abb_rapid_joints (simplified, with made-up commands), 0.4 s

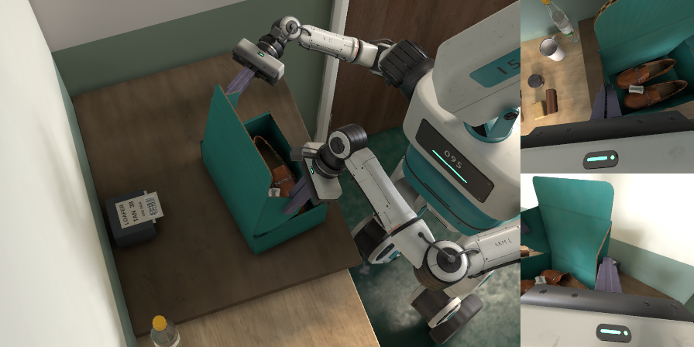R joints -29 23 64 118 -73 59 -58, 380 -497 206, 97 23 -8, 24 -97 7, 0. L joints 96 -13 -79 83 -112 94 70, 438 -183 209, 44 -15 -89, -40 -92 -4, 2. Torso joints 342. Base. Camera 916 301 1722, -28 -35 -89, -77 63 0
T_ROB_R: MoveAbsJ [-29.0,22.9,63.8,117.9,-72.9,59.1,-58.5], v10, fine, tool0;
T_ROB_R: g_MoveTo 0.0;
T_ROB_L: MoveAbsJ [95.9,-13.5,-79.1,83.5,-112.4,94.0,70.4], v10, fine, tool0;
T_ROB_L: g_MoveTo 2.0;
Set_torso [341.5];
Set_base [0.0,0.0,0.0];

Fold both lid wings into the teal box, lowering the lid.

T_ROB_R: MoveAbsJ [-23.9,28.2,55.1,115.4,-76.7,55.2,-56.4], v100, fine, tool0;
T_ROB_L: MoveAbsJ [95.7,-10.7,-79.4,80.9,-112.6,92.7,67.3], v30, fine, tool0;
T_ROB_L: g_MoveTo 0.0;
Set_base [-24.7,0.2,-2.8];
